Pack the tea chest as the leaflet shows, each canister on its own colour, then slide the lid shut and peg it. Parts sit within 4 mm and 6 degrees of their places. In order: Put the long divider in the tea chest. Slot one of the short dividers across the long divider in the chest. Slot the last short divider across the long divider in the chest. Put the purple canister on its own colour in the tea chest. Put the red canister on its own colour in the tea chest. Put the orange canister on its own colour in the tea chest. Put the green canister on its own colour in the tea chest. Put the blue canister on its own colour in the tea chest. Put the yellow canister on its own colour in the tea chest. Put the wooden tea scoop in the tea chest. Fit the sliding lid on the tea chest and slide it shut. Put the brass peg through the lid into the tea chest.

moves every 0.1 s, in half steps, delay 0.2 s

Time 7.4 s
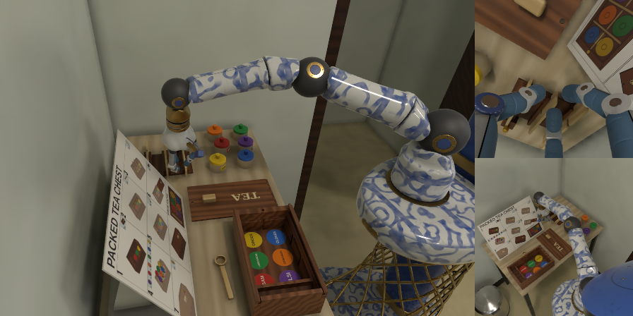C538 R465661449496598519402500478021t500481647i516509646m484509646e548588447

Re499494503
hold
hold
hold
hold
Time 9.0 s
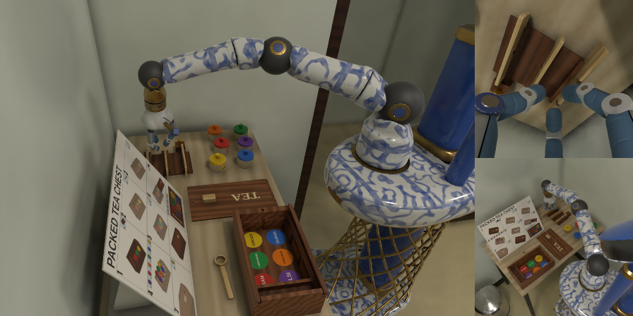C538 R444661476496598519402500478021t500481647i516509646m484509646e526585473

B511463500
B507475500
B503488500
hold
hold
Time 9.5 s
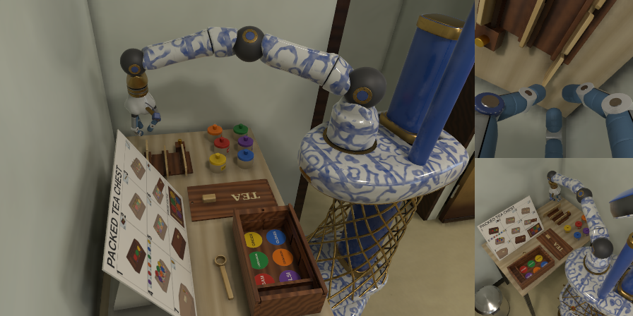C538 R429661494496598519402500478021t500481647i516509646m484509646e512585492

hold
hold
hold
hold
R501514497
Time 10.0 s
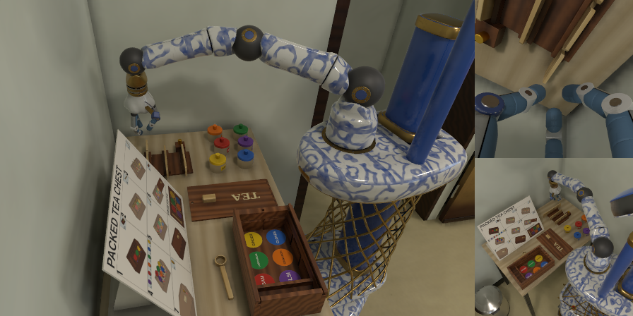C538 R429661494496598519402500478021t500481647i516509646m484509646e511585492

R502530496
R503548494
R504558491500502500500
R504560491
R501554495t500503500i498499500m502499500
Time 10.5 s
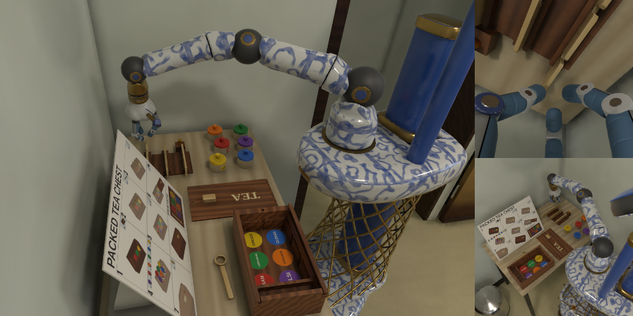C538 R429668494496598519402500478021t500481647i516509646m484509646e511588493

R501544497t500505500i497498500m504498500
R501532497t500505500i496498500
R502518499t500505500i496498500m504498500
Rt500505500i496498500m504498500
Rt500501500i496497500m504497500
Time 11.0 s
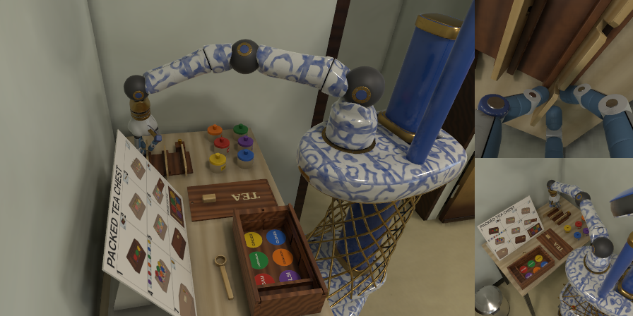C538 R430680492496598519402500479013t500486647i513508646m487508646e510595492

Ri501500500m504497500
Rm505496500
Rt500503499i499498499m501498499
Rt500512494i487492493m511493492
Rt500520489i477486485m520487484
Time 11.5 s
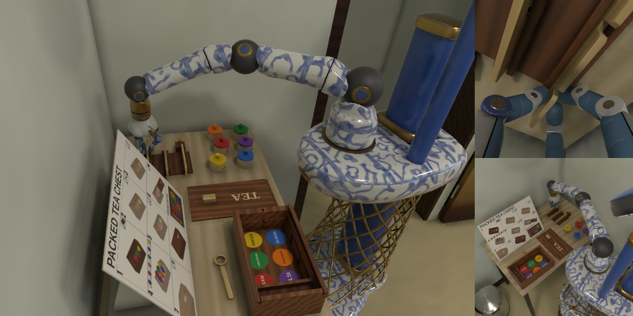C538 R430681492496598519402500479009t500487647i511507647m491506647e510595492

R500498500t500525484i474484479m525483478
R500484500t500523485i476484480
R500466500m523484480
R500436500
R500412500
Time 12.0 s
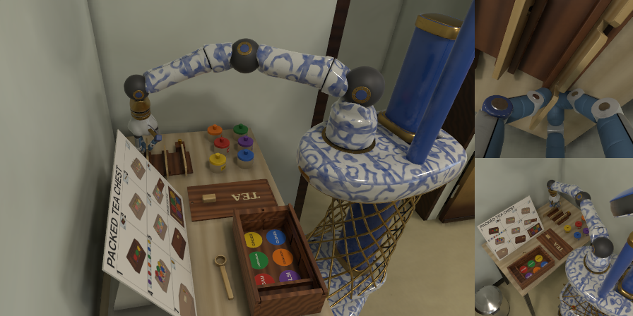C538 R430680492496598519402500479001t500489646i506505644m495505645e510595492

R503394498
R509390495
R523404484
R541426471
R565454453499502498500
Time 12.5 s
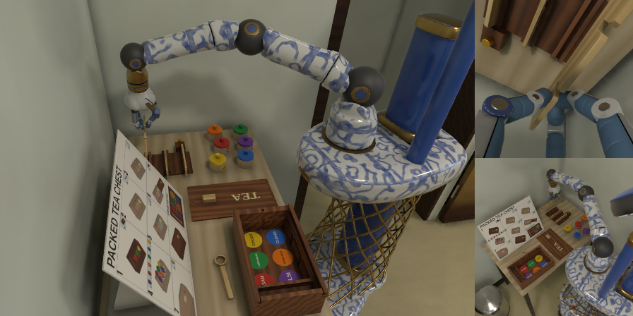C538 R431654491495598519402499479001t500489646i505505644m495505645e513582493

R585478436e542434529
R598494426
R603502423499502498500
R606504420
R605504418
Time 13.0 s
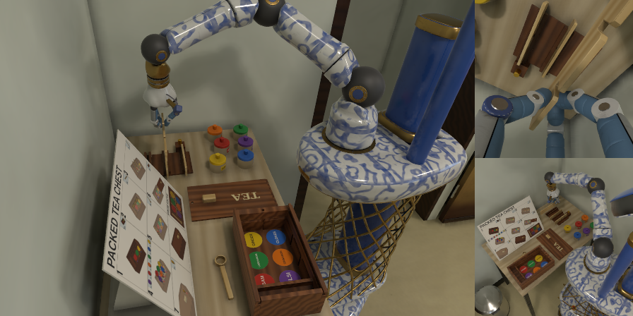C538 R451645476495598519402499480001t500489646i505505644m495505645e523563499

R605504418498502497500
R603504414
R599504412498502497500
R596504411
R594504408499502498500
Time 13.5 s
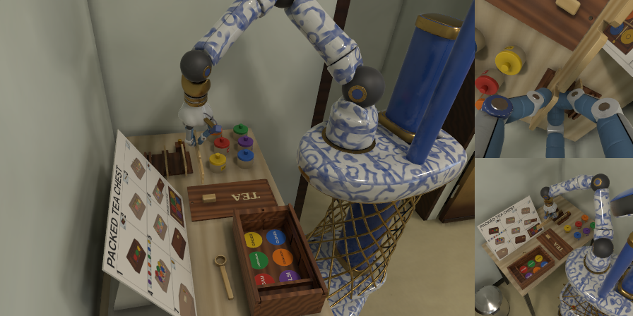C538 R478646454495598519402499481001t500489646i505505644m495505645e532549496

R593504406
R590504401499502498500
R587504403
R585504399
R582502399499502498500
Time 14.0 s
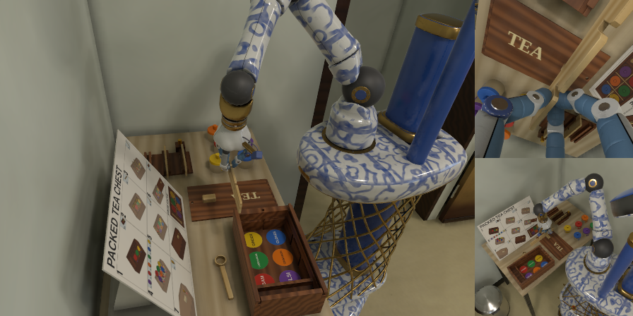C538 R500646432495598519402499482001t500489646i505505644m495505645e533543483

R579508401
R574516408
R558534429
R539550452e466544453
R520550475e463546473
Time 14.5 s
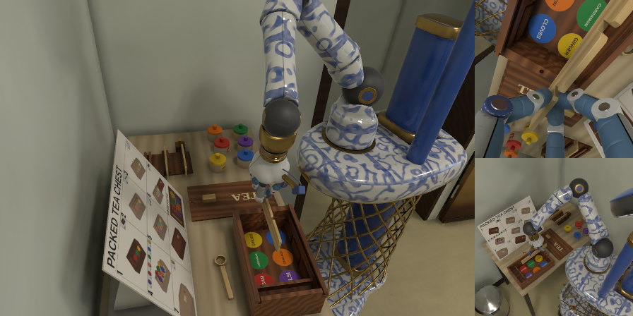C538 R523649404496598520401499483001t500489646i505505644m495505645e530544463

R507540489e471540489
R503520498e484522500
R500506500
hold
hold
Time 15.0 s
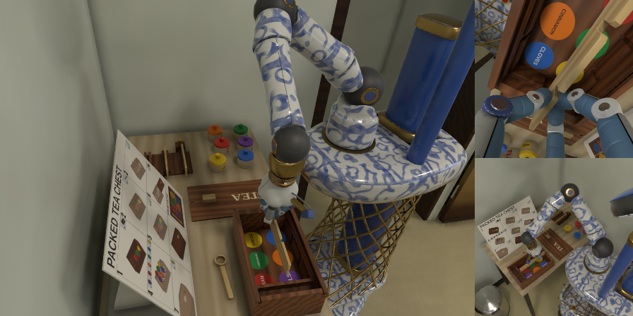C538 R527659399497598519401500483001t500489646i505505644m495505645e523554456

R497508502496500498500
R494516501493500495500
R494520501494500494500
R497522502
R499520503
